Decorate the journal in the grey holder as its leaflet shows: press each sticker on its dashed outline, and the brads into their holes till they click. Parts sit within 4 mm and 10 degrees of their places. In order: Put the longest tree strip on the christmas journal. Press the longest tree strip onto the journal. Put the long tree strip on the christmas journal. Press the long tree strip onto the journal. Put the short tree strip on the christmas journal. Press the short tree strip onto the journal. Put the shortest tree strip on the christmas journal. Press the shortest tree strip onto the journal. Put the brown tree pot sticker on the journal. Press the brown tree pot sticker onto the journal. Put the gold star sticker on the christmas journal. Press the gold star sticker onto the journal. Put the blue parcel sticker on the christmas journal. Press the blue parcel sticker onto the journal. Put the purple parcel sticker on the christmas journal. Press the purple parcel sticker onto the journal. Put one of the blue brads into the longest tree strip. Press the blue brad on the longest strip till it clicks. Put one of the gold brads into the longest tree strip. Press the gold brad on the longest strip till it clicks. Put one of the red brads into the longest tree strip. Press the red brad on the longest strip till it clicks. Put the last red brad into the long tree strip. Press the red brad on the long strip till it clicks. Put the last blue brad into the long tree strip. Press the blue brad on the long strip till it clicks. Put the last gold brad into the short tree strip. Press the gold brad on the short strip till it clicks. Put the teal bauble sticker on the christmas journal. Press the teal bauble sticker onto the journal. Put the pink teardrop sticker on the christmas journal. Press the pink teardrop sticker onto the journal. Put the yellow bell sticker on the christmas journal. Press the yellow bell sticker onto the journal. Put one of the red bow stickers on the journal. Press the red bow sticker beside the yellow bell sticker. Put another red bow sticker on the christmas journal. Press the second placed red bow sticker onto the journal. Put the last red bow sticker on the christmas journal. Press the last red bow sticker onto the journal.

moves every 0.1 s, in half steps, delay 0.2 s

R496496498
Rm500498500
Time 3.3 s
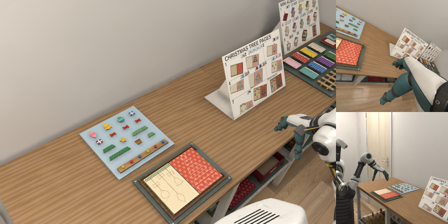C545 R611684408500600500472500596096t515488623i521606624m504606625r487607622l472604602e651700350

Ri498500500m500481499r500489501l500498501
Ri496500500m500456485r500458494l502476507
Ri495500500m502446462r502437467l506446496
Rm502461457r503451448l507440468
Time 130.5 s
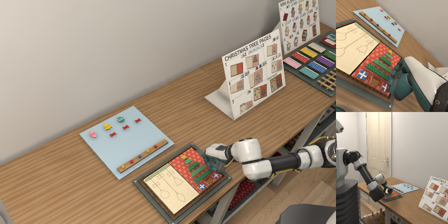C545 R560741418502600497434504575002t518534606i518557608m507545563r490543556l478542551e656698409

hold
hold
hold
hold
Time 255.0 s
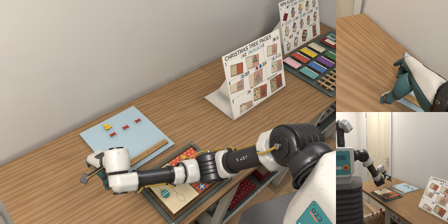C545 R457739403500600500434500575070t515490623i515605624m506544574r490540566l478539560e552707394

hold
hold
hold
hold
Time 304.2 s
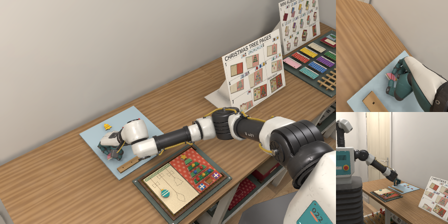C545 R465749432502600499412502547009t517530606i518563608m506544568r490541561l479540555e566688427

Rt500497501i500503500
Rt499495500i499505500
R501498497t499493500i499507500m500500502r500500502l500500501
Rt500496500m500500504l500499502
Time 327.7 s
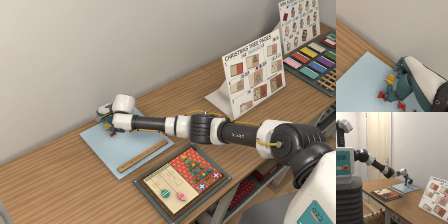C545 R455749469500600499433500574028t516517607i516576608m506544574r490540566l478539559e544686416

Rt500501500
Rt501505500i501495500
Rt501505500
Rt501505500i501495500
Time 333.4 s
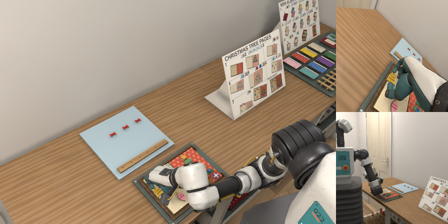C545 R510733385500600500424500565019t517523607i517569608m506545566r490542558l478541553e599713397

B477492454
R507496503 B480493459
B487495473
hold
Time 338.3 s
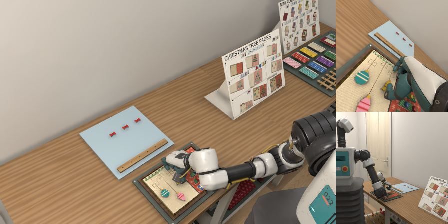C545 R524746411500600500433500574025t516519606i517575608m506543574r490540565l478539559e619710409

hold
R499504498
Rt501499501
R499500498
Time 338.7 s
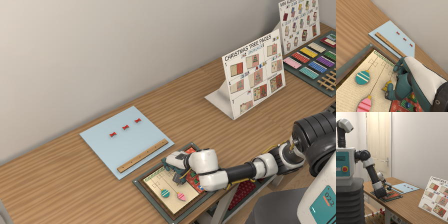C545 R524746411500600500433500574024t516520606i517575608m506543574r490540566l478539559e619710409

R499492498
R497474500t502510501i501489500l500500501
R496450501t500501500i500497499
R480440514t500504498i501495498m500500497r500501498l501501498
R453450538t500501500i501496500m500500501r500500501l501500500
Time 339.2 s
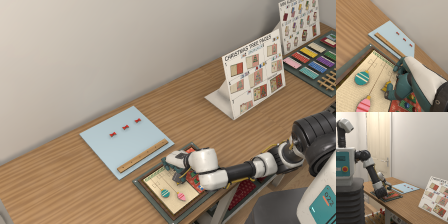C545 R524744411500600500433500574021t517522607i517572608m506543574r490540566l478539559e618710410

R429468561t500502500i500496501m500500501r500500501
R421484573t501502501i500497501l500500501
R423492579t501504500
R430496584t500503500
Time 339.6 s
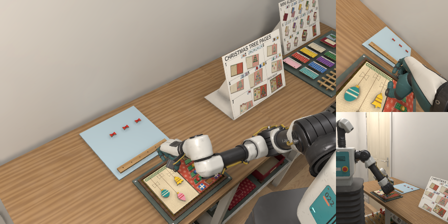C545 R516735418500600500433500574014t517526607i518566608m506543574r490540566l479539559e608702426

R436496589t500501499i501497499m500500499r500500499
R443496593t500501500i500499500m500501500r500500499
R450496598500502500500t500501499i500498499m500500499
R457498600t500501500i499501500m500500501r500500501
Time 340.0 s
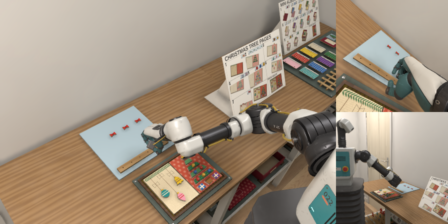C545 R500735438501600500433500574010t517529606i518563608m506543574r490540566l479539559e595686440

R465498604i500501500
R472498606
R480498609
R487502608
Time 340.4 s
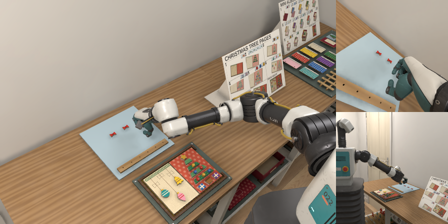C545 R492734458501600499434501575009t517530606i518564608m506543574r490540566l479539559e589679444

R493512596
R498530568
R503540537
R503534513
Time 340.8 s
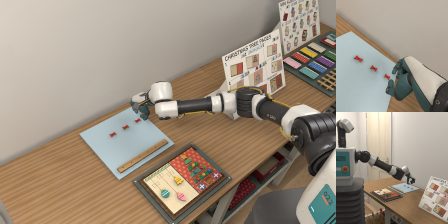C545 R489736479501600499434501575009t517530606i518564608m506544575r490540566l479539559e584679443

R503522500
hold
hold
hold
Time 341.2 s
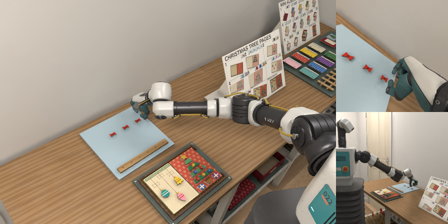C545 R489742483501600499434501575009t517530606i518564608m506544575r490540566l479539559e583683440

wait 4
R503496497
hold
hold
hold
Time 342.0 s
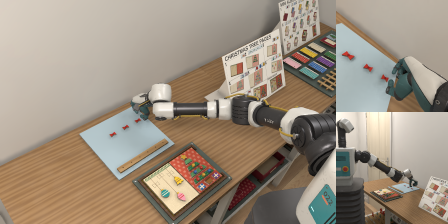C545 R489743482501600500434501575009t517530606i518564608m506544575r490540566l479539559e583683440

R495508491
R491518487
R491526487
R496522493501500502500
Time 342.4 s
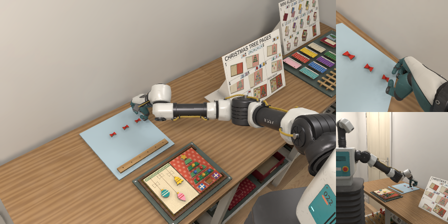C545 R488745481501600500434501575009t517530606i518564608m506544575r490540566l479539559e582686437

R500520497
R502516496
hold
hold
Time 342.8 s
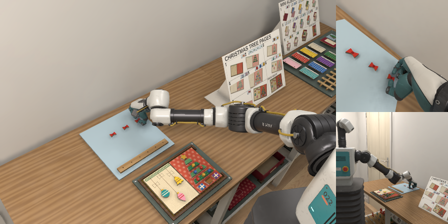C545 R487749481500600500434500575009t517530606i518564608m506544575r490540566l479539559e580689434

hold
Rt500505500i500495500
hold
Ri500495500
Ri501495500
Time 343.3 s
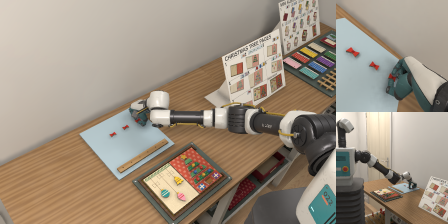C545 R487750480500600500434500575004t517533606i518560608m506544575r490540566l479539559e580689434

Rt500501500i501495500
R502496499t500502500i501495500
Rt500503500i500500499
Rt500500499i500498498m500500499r500500499
Rt500502497i500496497m500500497r500500498l500500498
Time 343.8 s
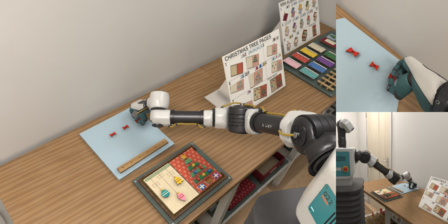C545 R487750481500600500434500575000t518535607i519556609m506544575r490540566l479539559e580689434

Ri501495498r500500497
Rt500501499i500498499m500500497r500500497l501500497
Rm500500497r500500497
Rm500500497r500500497l501501498
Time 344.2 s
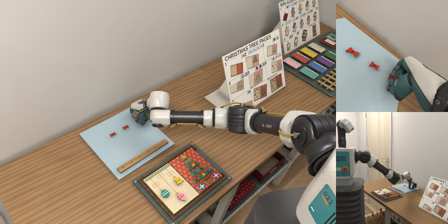C545 R487750481500600500434500575000t518535606i519556608m506544572r490540564l479539558e580689434

Rm500500497l500501498
hold
Rr500501499
R502492499
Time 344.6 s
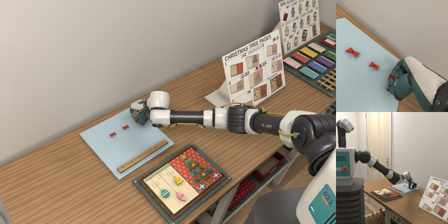C545 R487750481500600500434500575000t518535606i519556608m507544568r490540561l479540555e580689434

R502484499
R500466497t500502499i500497499
R502446496
R502432480
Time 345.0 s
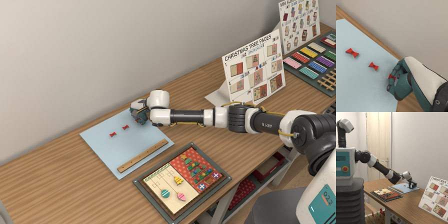C545 R487748480500600500434500575000t517535606i519556608m507544567r490541560l479540554e581688435

R504430452497500497500
R507444423
R510468402496500495500t501503499i501496499m500500499r500501499l500500499
R518490392493500495500t501504498i501496498m500501498r500501498
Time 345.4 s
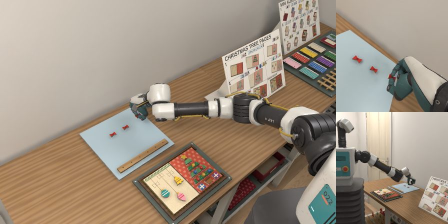C545 R488735472501600500434501575000t517535606i519556608m507544567r490541560l479540554e585680442

R524498390493502495500t500505498i501495498m500501498l500501498
R533498390493502495500i501495497m500501498r499501498
R540498392t500506497m500500498r499501498l500501498
R549498397495500494500i501494497m500500498
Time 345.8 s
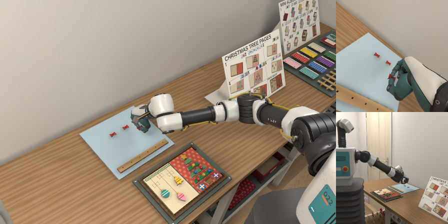C545 R492734451503600496434505575000t518535606i519555608m507545565r490542558l478541552e589684441

R557498401495500494500t501507497r500501499
R564498406493502495500
R568498410493502495500
R575500415495502494500
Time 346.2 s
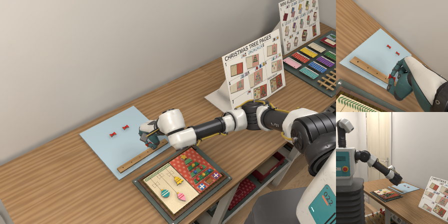C545 R502734434506600494435509575000t518535606i519555608m507545563r490543557l478542551e593687439

R580504421495500494500
R572516436
R550536457496500495500
R528544474
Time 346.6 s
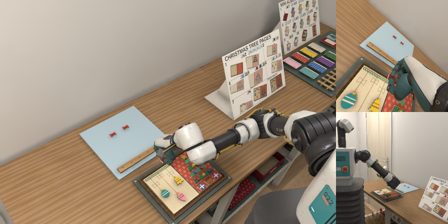C545 R519735416508599490436513576000t518535606i519555609m507545563r490543556l478542551e605695433

R511536488t500505497i500495497r500500499
R502520496t500503498i500496498m500500501r500499500
R499510498m500500502r500499501l501499501
Rr500499502l501499502
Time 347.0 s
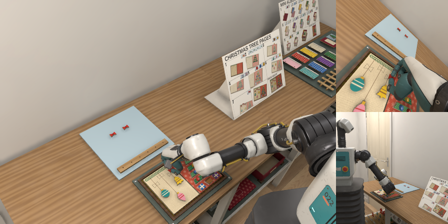C545 R522742413510599489436515576000t517535606i519555608m507545563r490543556l478542551e610702425

Rm500499502
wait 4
R497498497
hold
hold
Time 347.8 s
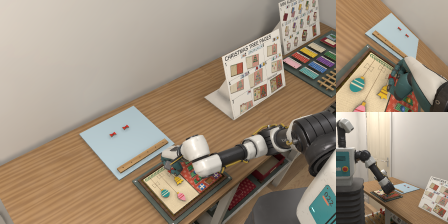C545 R522743413510599489436515575000t517534606i519555608m507544566r490542558l479541553e610703424

R499498498
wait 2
R499506498
R499512498
R499514498
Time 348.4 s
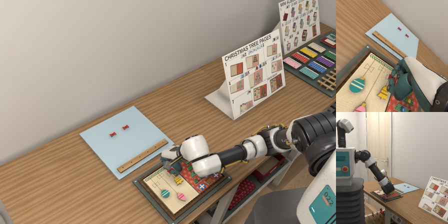C545 R522743414510599489436515575000t517534606i519555608m507544566r490542558l479541553e610703423

R500512497t500503499i500497499m500500501r500500501l500500501
Rt500501500i500499500
Rt500499500i500501500m500500499r500500499l500500499
Rt500497500i500504500m500500499r500500499l500500499
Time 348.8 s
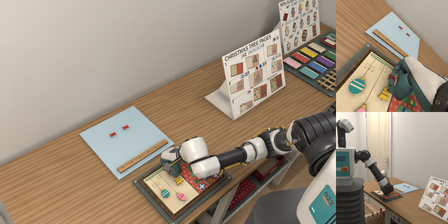C545 R522746414510599489436515576000t517534606i519555609m507544566r490542559l478541553e611705421

Rt500495500i499505500
Rt500497500
Rt500500499
Rt500501500i500502500
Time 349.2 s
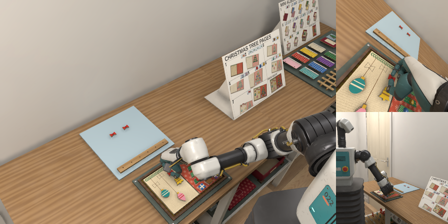C545 R522747414510599489436515575004t517531606i518558608m507544566r490542558l478541553e611705421

R499498498t500501500
R499492498i500502500
R497486500501500502500
R492486507504500505500i499502500m500500502r500500502l501500502
R489494515508500506500i500501500m500500505r500498503l500500502
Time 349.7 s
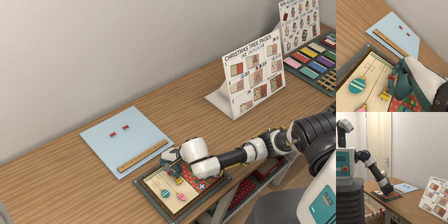C545 R522745414510599489436515576006t517531606i518561608m507544566r490542558l478541553e611704422

R492506512t500501500m500500506r500497504l501498503
R497512503503500503500m500500505r500498503l501498503
R499510496m500500504r500500502l501499503
Rr500500502
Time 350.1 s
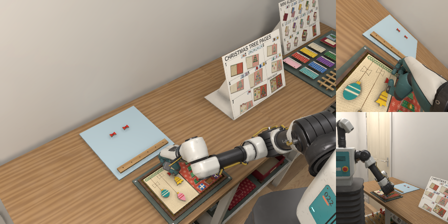C545 R520746416507599492436510576006t517532606i518562608m507543572r490539562l479539556e611704422

R499504498r500500502
Rt501499502l500500501
Rr500501501l500500501
R500498500r500501501
R500490500t502499503
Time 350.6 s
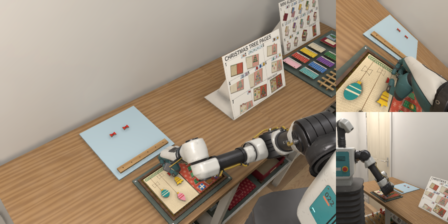C545 R520746416506600492436510576005t517533605i518562608m507543574r490539565l479539558e611704421

R497472500t501496503i499502500l500500501
R497450500t500496501
R485442516t500498499
R464450544503500500500t499500498
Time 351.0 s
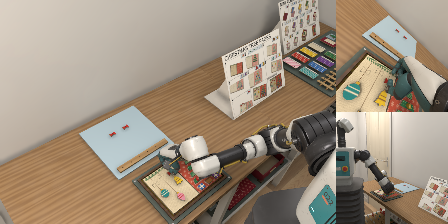C545 R520741417506600492436510576009t518529608i518564608m507543574r490540566l479539559e610701426

R445466568504500502500
R434482580503500503500
R431492583503498503500
R430494584504498505500
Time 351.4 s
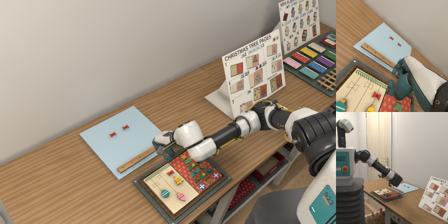C545 R513735427506600494436508576009t517529606i517564608m507543574r490540566l479539560e603687440

R433496584
R431496585504500505500
R432498584505498503500
R432498584507498505500
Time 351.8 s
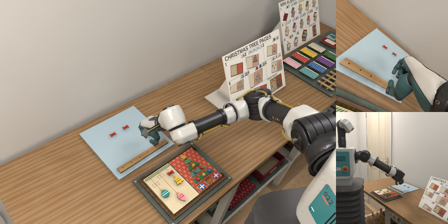C545 R497734446503600495435506576009t517530606i517564608m507543574r490540566l479539560e592681443

R433500584
R431500585505500503500
R442512571505498503500
R459532548
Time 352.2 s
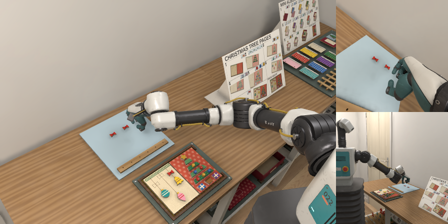C545 R485734462502600498434503575009t517530606i517564608m507543574r490540566l479539560e584686438

R480540525
R492534507
R499520498
R502510496
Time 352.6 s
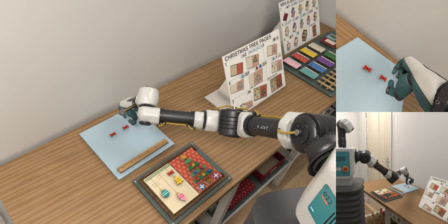C545 R477741472501600499434501575009t517530606i517564608m507543574r490540566l479539560e571690428

R503500497501500502500
R503498497
hold
hold
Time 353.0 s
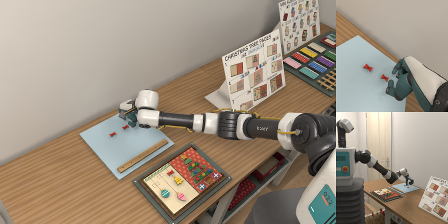C545 R477743472500600500434500575009t517530606i517564608m507543574r490540566l479539560e571691428

hold
hold
R503494497
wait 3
R496508493
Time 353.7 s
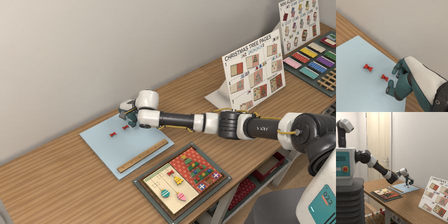C545 R477742472500600500434500575009t517530606i517564608m507543574r490540566l479539560e571691428

R490520488
R491526487
R495524491
R499520496
R503514497
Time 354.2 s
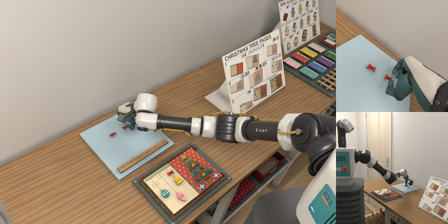C545 R475747470500600500434500575009t517530606i517564608m507543574r490540566l479539560e568693424

R504506499
hold
hold
Rt501505500i501494499
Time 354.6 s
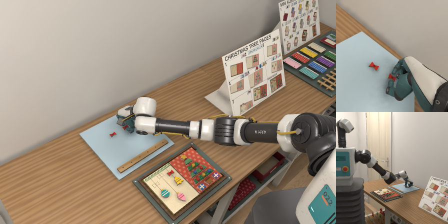C545 R475750470500600500434500575009t517530606i517564608m507543574r490540566l479539560e568694423

hold
Rt500504500i501495500
Ri501495500
Ri500495500
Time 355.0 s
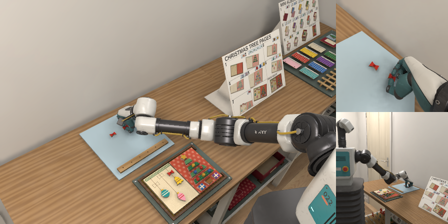C545 R475750470500600500434500575003t518534606i518559607m507543574r490540566l479539560e568694423

Rt500502500i500495500
Rt500499499i500499499
Rt501502498i501497497m499500499r500500499l500501499
Rt501504497i501495496m500500497r500500497l501500497
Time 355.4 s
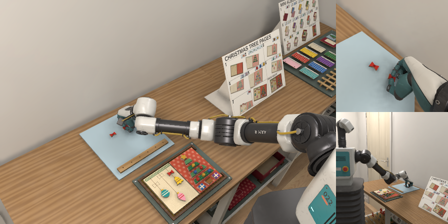C545 R475750470500600500434500575000t517534606i519556609m507543574r490540566l479539560e568694423

Rt501505498l501500497
Rt500506498i501494498m500500497r500500497l501501497
Ri501494497m500500497r500500497l501500497
Rm500500497r500500497l500500498
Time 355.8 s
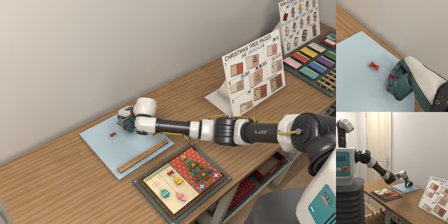C545 R475750470500600500434500575000t518534606i519555608m507543571r490540563l479539556e568694423

Rt500507497i501493497m500500497r500500497l500500498
hold
Rm500500497r500501497l500501498
R502492499
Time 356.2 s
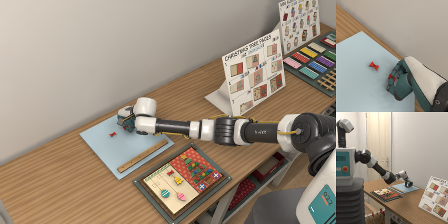C545 R475750470500600500434500575000t518534606i519555608m507544567r490540559l479540554e568694423

R502484499m500500497l500501498
R503464497m500501498r499501499l500501499
R503444497
R513432484
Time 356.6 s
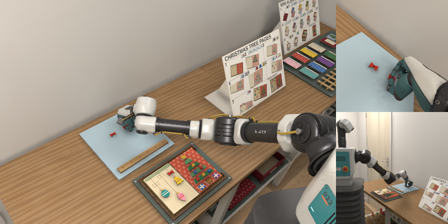C545 R475747470500600500434500575000t518534606i519555609m507544564r490541557l478541551e568693424

R527430458m500501499r500502499
R545446430
R557470409
R564490400
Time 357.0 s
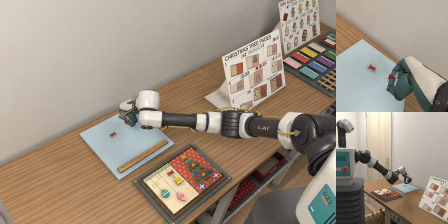C545 R480735463500600500434500575001t518534606i519555609m507545563r490543556l478541551e577690432

R565498397
R565500397
R563500399
R563498399
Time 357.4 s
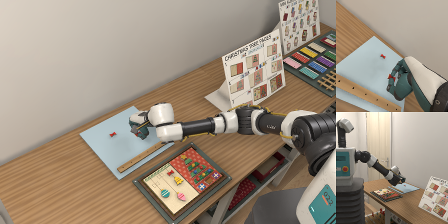C545 R492734443500600500434499575001t518534606i519555609m507545563r490543556l478541551e590692435

R563498399
R563500399
R560504398
R552516413
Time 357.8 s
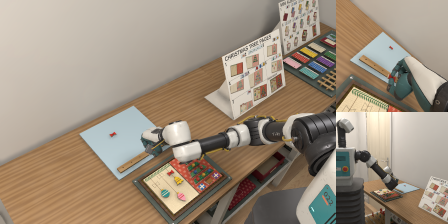C545 R504734426500600500434500575001t518534606i519555609m507545563r490543556l478541551e597698429

R535538439
R518546469
R508540488
R502522496
